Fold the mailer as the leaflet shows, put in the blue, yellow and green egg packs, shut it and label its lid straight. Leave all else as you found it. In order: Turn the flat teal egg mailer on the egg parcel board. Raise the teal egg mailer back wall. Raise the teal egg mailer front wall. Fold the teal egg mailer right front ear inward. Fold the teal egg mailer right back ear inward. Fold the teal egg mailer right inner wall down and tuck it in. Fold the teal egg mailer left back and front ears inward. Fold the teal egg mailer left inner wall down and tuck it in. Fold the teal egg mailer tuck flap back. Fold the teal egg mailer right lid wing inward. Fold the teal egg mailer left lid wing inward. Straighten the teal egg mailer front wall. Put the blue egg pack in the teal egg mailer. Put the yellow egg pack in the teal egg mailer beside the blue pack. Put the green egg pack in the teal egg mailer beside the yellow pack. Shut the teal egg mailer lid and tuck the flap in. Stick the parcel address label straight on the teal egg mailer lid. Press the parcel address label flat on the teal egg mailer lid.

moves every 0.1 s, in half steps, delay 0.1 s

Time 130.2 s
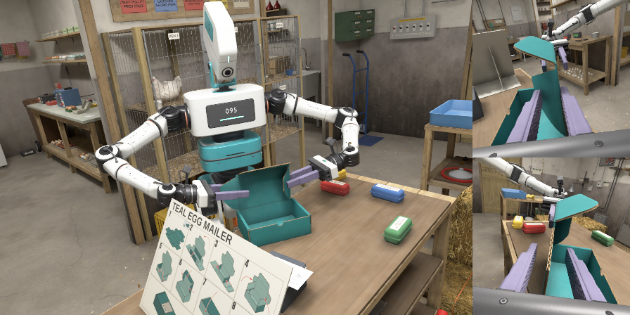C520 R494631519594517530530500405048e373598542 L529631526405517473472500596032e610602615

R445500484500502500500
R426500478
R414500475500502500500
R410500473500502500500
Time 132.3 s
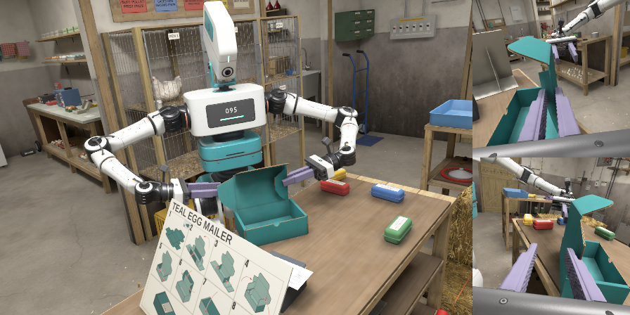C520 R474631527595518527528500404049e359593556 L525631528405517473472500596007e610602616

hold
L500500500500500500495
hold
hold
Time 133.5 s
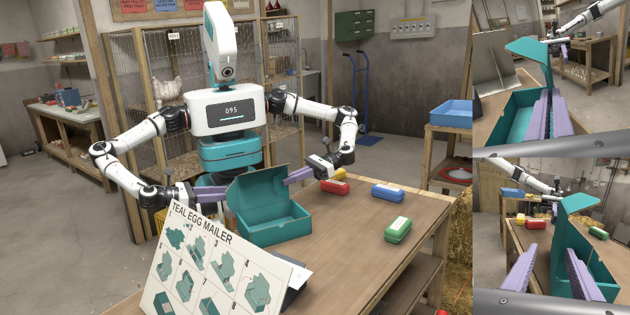C520 R481631517595517527528500404048e365596549 L526631527406517470469500595005e611602618

R543500488
R544500486500500500492
R543500490e527502477
R544500500500500500484
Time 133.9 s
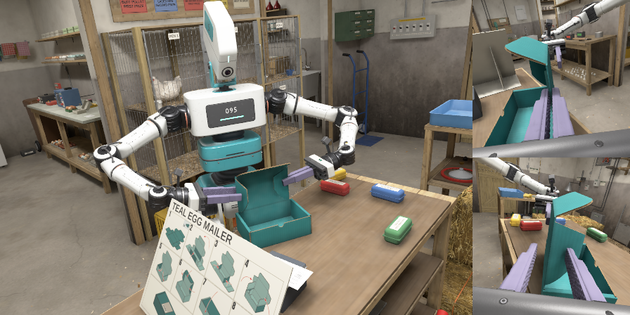C520 R489631514594517528528500404048e371598544 L526631527406517470470500595005e611602618

R539500510
R534500518500500500467
R528500521
R524498517 L489500507500506500521
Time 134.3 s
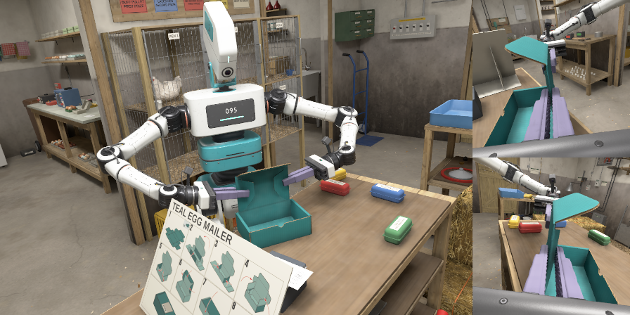C520 R496631517594517528529500404008e375599541 L527631527406518470469500595005e611602617

R520498520
R518498524500500500500
R518500522
L494500499500502500524
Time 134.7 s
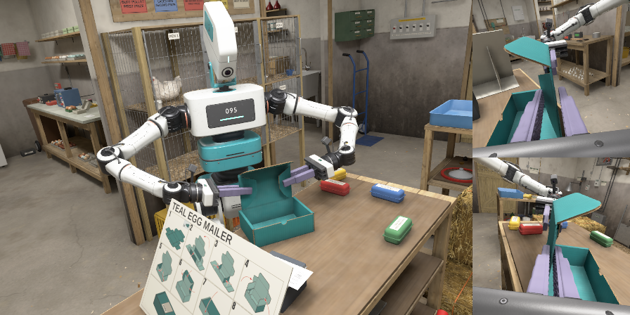C520 R499631520594518528528500404007e375599541 L526631528406517472471500596026e610602617

L510500497
L529500489
L545500489
L552500499500500500510
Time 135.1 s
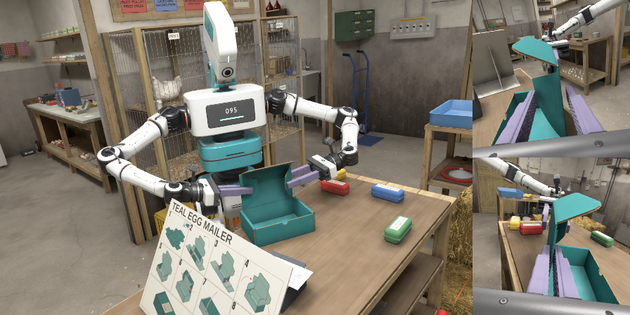C520 R500631520594518528528500404007e375599541 L531631526405517472472500596050e610602616

L558500504500500496500
L560500500503500492500
L547500471506500481500
L527502430510502465500e491464433
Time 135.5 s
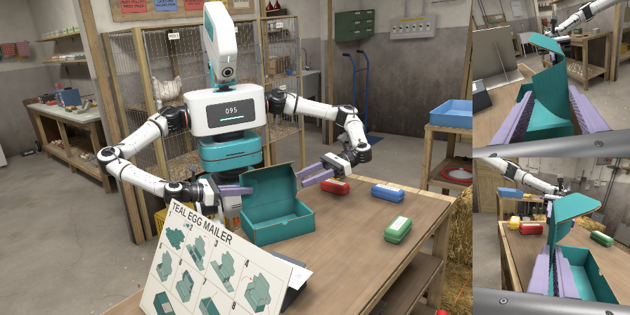C520 R500631520594518528528500404007e375599541 L542631526406522472472499596060e611601618

L510502404515502451500
L504504400518500444500
L491516415518498438500
L471532433519498430500
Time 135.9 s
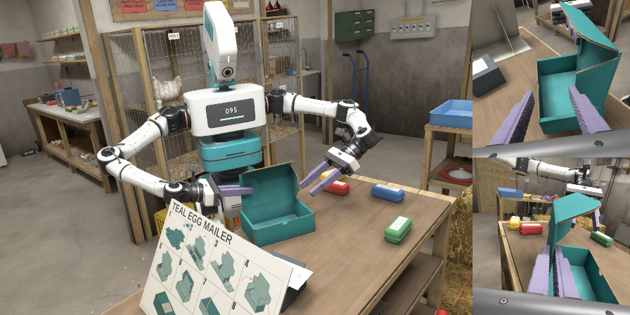C520 R500631520594518528528500404007e375599541 L544632506421557478473499596060e606591598

L457542447522500426500
L452546455522500424500
L456548459519498428500
R500500502500500500519 L460548462517498433500
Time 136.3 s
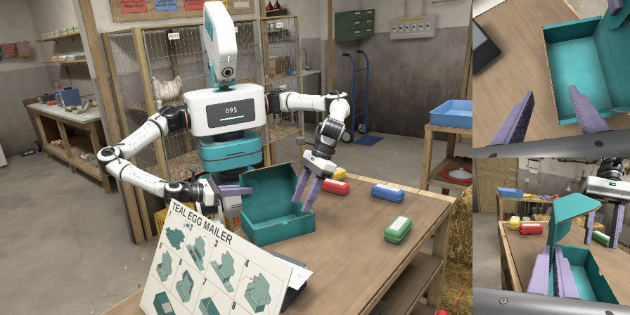C520 R500631520595518528528500404007e375599541 L535641495463593491473499596060e589576575

L468560475513500451500
L481584492507500475460
L491586509503500490460
L494564519500500498460e506516503
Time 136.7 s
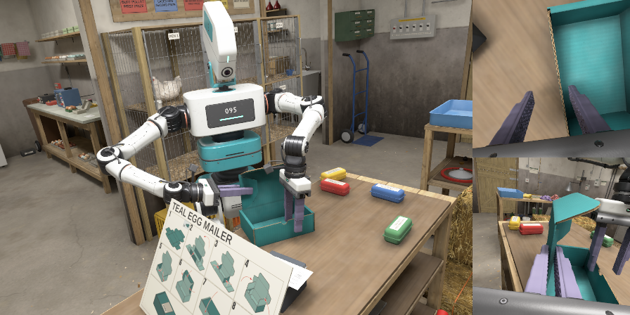C520 R500631520594518527528500404026e375599541 L530658491494600499472499596052e563578560

R500498500 L492534519498500502460e517502506
L497512510498500502469e514502503
hold
hold
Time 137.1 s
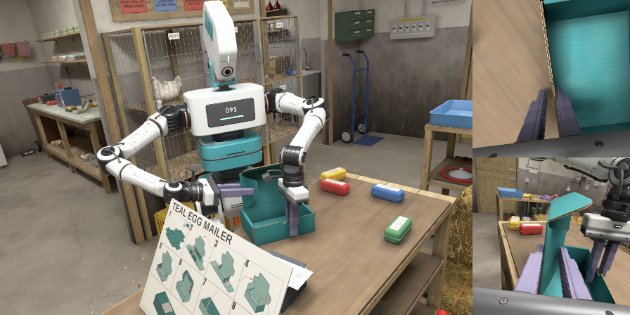C520 R500631520595518527528500404026e375599541 L529662494493600498472500596003e566578561

L498502500500500500500
hold
hold
R498500498500500500524
R495500485
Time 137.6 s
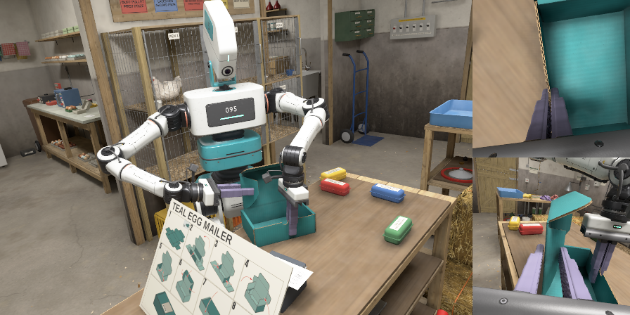C520 R500631520595518527528500404026e375599541 L529662494493600498473500596003e566578561

R489500471
R475500469
R458500476
R446500480
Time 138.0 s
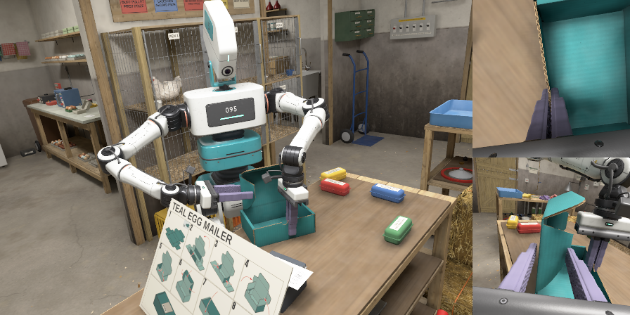C520 R495631515595518527528500404050e374598542 L529662494493600498472500596003e566578561

R438498482
R425494482
R413490485 L502500500500498500500
R405488484 L506498503500490500500
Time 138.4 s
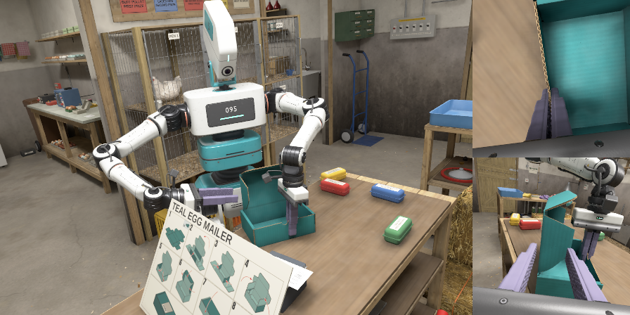C520 R480630511595518527528500404050e367596547 L529662494493600498472500596003e566578561

R405486484e469476527 L511496507500478500500
R407486486e473476523 L517494512500464500500
R413488487 L519492514502452500500
R431490489 L520492518502442500500
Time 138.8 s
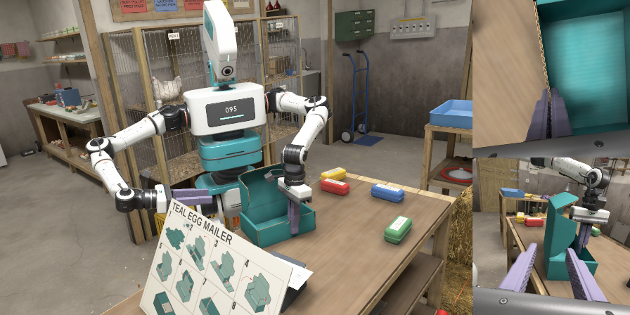C520 R459628508595518527528500404050e361591553 L532662495494600496452500588003e570576563

R452492493 L518492520500438500500
R476496498 L514496522500436500500
L510498521502434502500
L504500521502434502500
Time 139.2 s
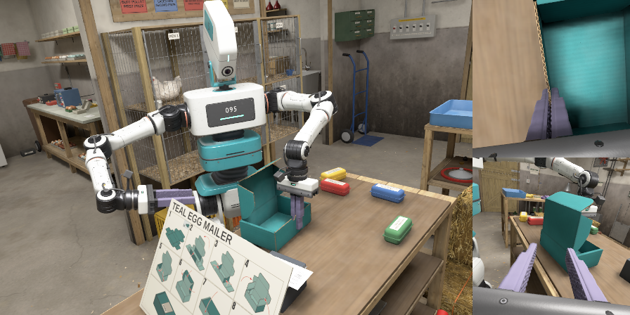C520 R450626507595518527528500404050e360591555 L535660499496600494421501561003e575573565

L498500522502436500500
L492498519502436500500
L488498519500434500500e496482500
L482500516500434500500e490482497
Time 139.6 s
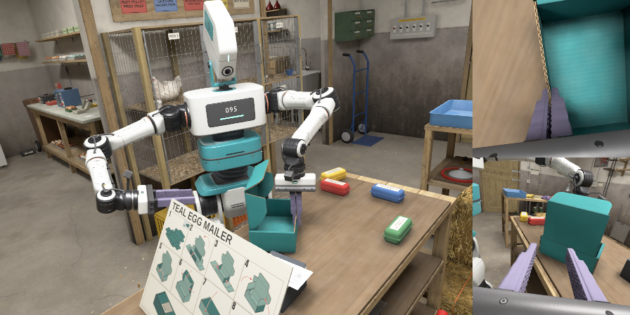C520 R450626507595518527528500404050e360591555 L534660504499600493400500509003e576569566

L477500512500436502500e483484492
L471500509502436502500
L467498507500434500500
L464500502500434500500
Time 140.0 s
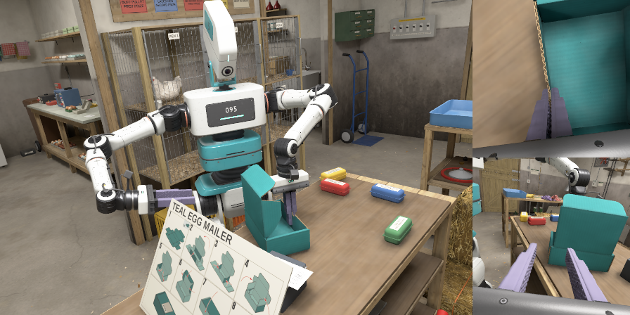C520 R450626507595518527528500404050e360591555 L530660506502600494406500467003e573566565

L460500498500434500500
L457502492500434500500
L455506485500436500500
L457508484500442502500
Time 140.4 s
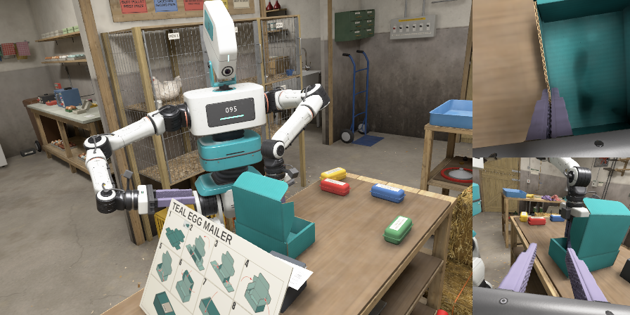C520 R450626507595518527528500404050e360591555 L520661506506600496439501421003e561567560

L464506482498452502500
L471504485498464500500
L481504490498474500500
L490502495
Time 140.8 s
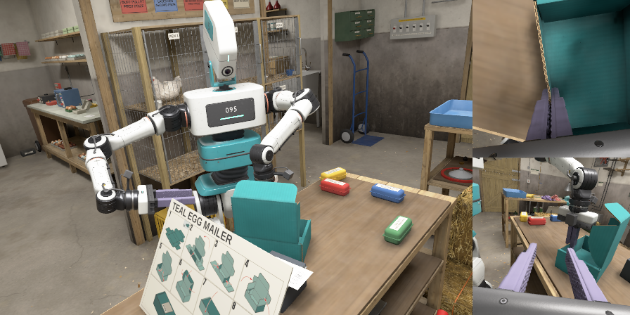C520 R450626507595518527528500404050e360591555 L513662502506600498468500405003e553569558

L498500498500496500500
hold
hold
L500500500500500500540
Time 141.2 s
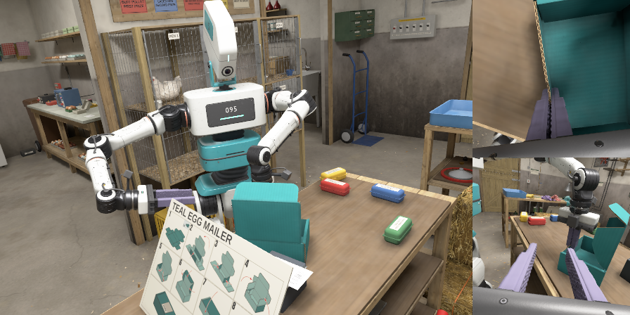C520 R450626507595518527528500404050e360591555 L512662502507600498472500404003e552569557

L500500500500500500540
L500500500500500502540
L500500500500500502540
L500502500500500500540
L500502500500500500529
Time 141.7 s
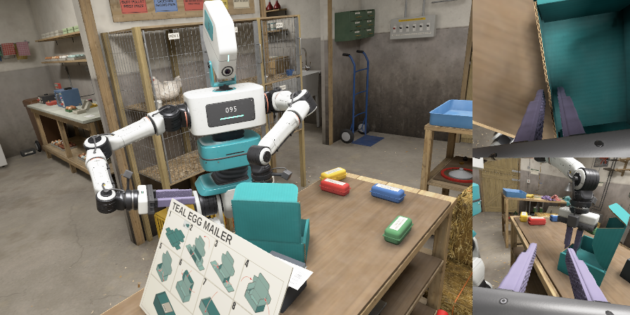C520 R450626507595518527528500404050e360591555 L512662502507600498472500404042e553569558

hold
hold
R496500500500500500522 L500498502
R476500498 L496488516
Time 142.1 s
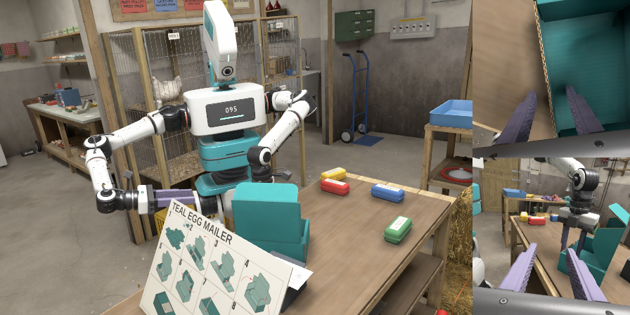C520 R450626507595518527528500404050e360591555 L512662502506600498472500404050e553569558

R452498495 L493476529500500500510
R428494495 L495452528
R414494493 L504432519500502500512
R422496494 L516422518502514498500
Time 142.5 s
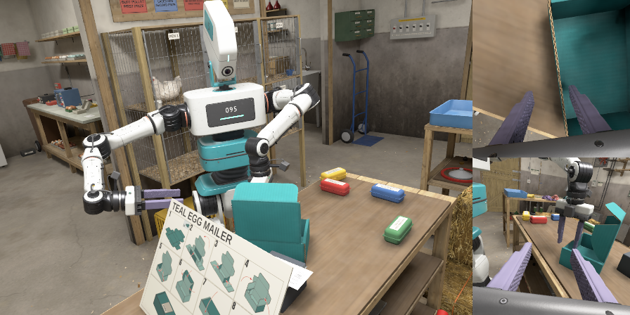C520 R436625506595518527528500404072e358590557 L512652507506600497471499404072e557561560

R442498496 L532424521502528496500
R468498499 L552442525502546496500
L571464529502564496500
L581472530503574494500
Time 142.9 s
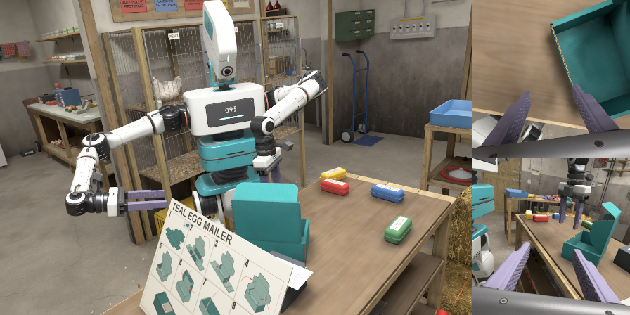C520 R427625505595517527528500404072e358589558 L520640512508600496447501415072e564554564

L583474531503578492500e570480547
L583476531503578490500
L583478533505578490500
L583480531505578488500
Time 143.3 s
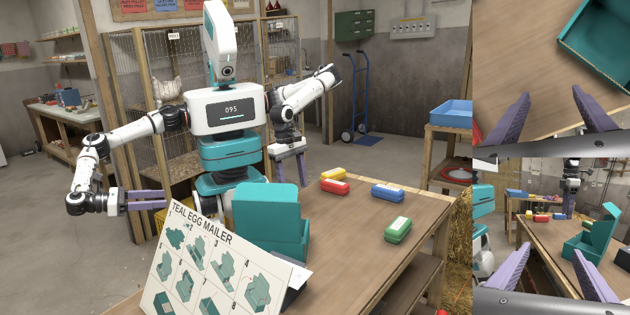C520 R427625505595517527528500404072e358589558 L541634519511599492406507466072e584550578

L585482531505580488500
L583484533505580488500
L583488533505578486500
L585490531508578485500e546504565
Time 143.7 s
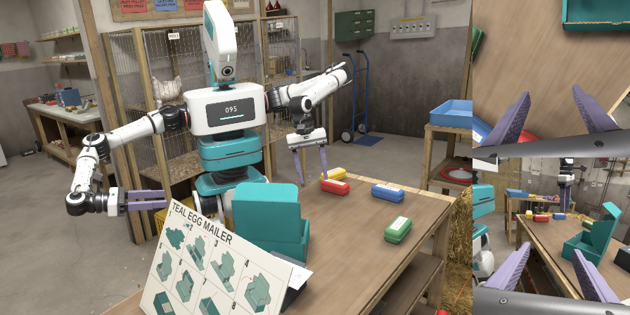C520 R428625505595517527528500404072e358589558 L559630526513598487405516525072e598552592

L583492531508578485500
L583494531508578485500
L585496533510578485500
L583498533510576483500
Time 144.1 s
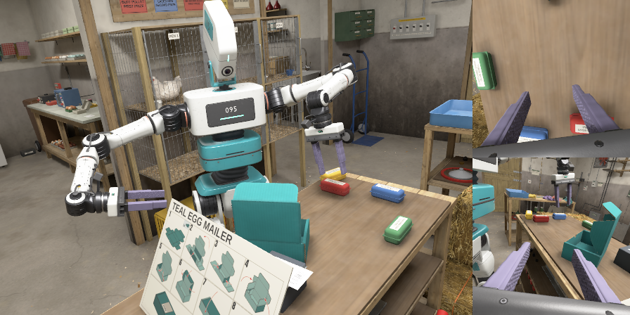C520 R428625505595517527528500404072e358589558 L576629532516598484432522570072e605554603

L583500531508576481500
L583504531510578481500e523522569
L583506533512578481500e518524564
L583508531510576481500e515530566
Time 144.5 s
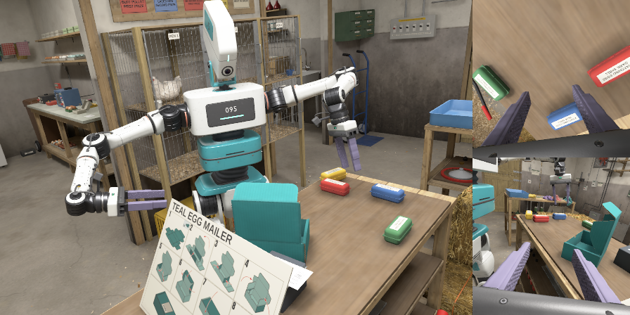C520 R428625505595518527528500404072e358589558 L597630540519596480493521597072e613561622

L583510531510576479500e511530565
L581512532512574477500
L579514530512572479500
L570514525510562481500
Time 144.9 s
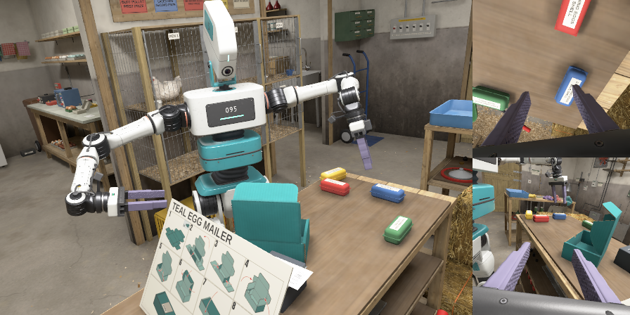C520 R428625505595518527528500404072e358589558 L612632546521595477543512590072e615567633

L556512522508552483500
L543508516507540487500
L531506511505526490500
L516504506503514494500
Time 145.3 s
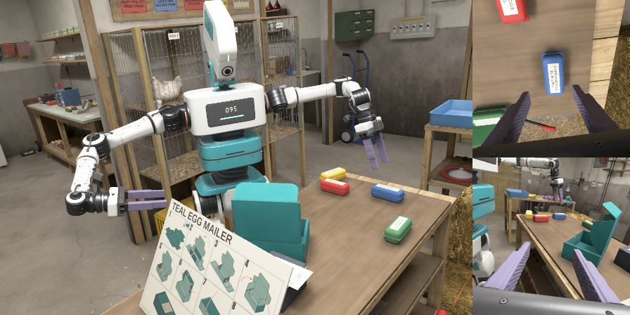C520 R428625505595518527528500404072e358589558 L624634550522594475572502569072e615573641

hold
hold
L503518494500498500497
L507540491
